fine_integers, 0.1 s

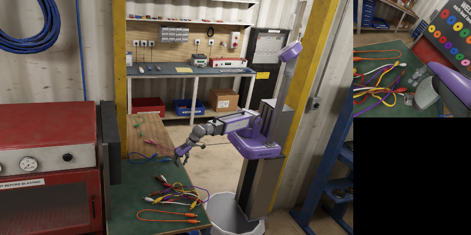R 642 270 186, 0 0 -100, 98 18 0, 27, tips 15 27 122, 24 68 123, 7 69 123, -9 31 78, -19 32 71. Base. Camera 1098 1494 1157, -28 -85 -45, -96 28 8
64154,27042,18553,-20061,-24159,-6,2669,1516,2686,12181,2370,6847,12252,662,6863,12263,-900,3148,7815,-1859,3233,7071,0,0,0

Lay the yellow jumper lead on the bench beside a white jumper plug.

63697,26138,13909,-18333,-25494,15,2694,1506,2660,12252,2373,6852,12252,641,6933,12212,-919,3141,7790,-1767,3261,7099,-3,0,0
